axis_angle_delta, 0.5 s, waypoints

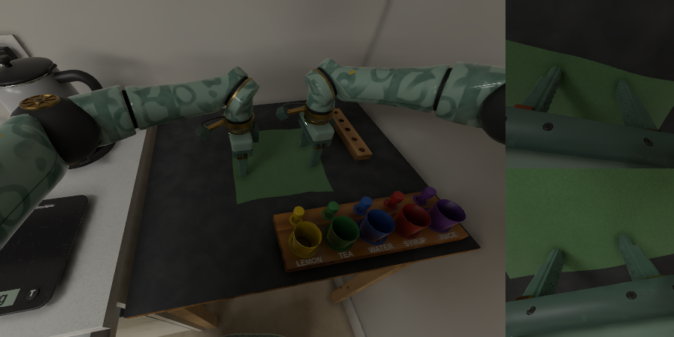R 583 -157 896, 0 -2 -100, 98 17 -1, 70. L 550 33 896, 0 0 -100, 99 17 0, 70. Base. Head 0 50. Camera 157 0 1334, 64 0 -77, 0 -100 0

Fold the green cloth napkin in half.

right position: 0.0 0.0 -0.7
left position: 0.0 0.1 -0.6
base: 0.0 0.0 0.0
head: 0.1 0.0
